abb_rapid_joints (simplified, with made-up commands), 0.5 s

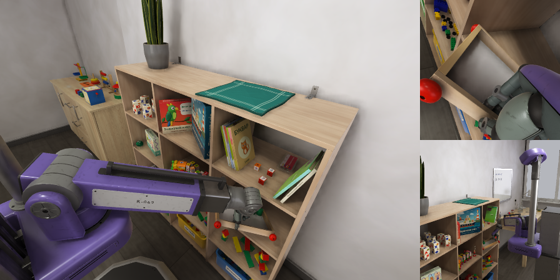R joints 38 73 66 20 -72 -78, 483 -277 126, -28 -13 -95, 78 55 -30, 1, tips 14 40 122, 25 56 121, 6 57 123, -8 28 64, -17 31 56. Torso joints 625. Camera 33 -503 865, 63 56 -54, 67 -74 3
MoveAbsJ [38.3,73.5,66.0,20.4,-71.6,-78.1], v10, fine, tool0;
g_MoveTo 1.4;
Set_thumb [14.1,39.9,121.6];
Set_index [24.7,55.6,121.4];
Set_middle [6.1,57.1,122.5];
Set_ring [-7.8,27.9,64.3];
Set_little [-17.2,30.8,56.2];
Set_torso [625.5];

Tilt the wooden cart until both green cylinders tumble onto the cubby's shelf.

MoveAbsJ [36.9,77.8,73.3,6.3,-83.7,-87.8], v150, fine, tool0;
g_MoveTo 0.0;
Set_thumb [22.1,80.2,92.8];
Set_index [18.9,34.6,111.9];
Set_middle [4.6,35.0,109.1];
Set_ring [-8.0,27.8,64.2];
Set_little [-16.8,31.0,56.7];
